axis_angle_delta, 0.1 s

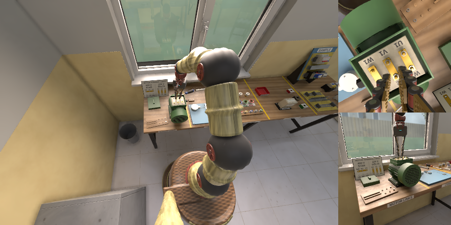R 629 43 221, -1 0 -100, 45 89 0, 14. Camera 47 185 950, 51 -6 -86, -11 -99 0

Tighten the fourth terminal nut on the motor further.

position: 0.3 0.0 0.0; rotation: -0.01 -0.04 1.00 9.5
